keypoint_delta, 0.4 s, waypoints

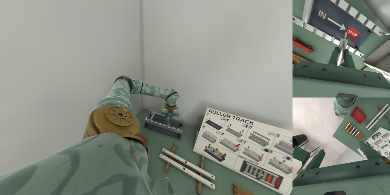R 362 87 -140, 0 100 0, -31 0 95, 110. L 155 507 502, 1 100 0, 99 -1 -13, 19. Base. Head 72 32. Camera 1443, 0 53 85, 100 0 0

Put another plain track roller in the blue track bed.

R500500500 L440512580479501499519501504 B500500500 E500500
